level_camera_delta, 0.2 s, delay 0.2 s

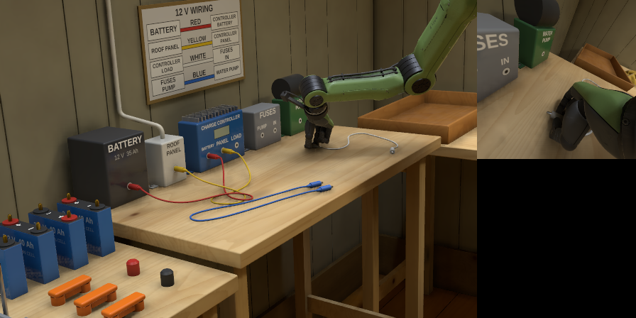R 184 534 1975, -21 98 7, 52 5 85, 0, tips 18 36 105, 19 57 107, 7 43 68, -10 40 60. Base. Camera 530, -2 27 96, 100 6 0

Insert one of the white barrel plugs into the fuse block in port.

R498481502502502500500t503522485i505477483m500500497r500500498
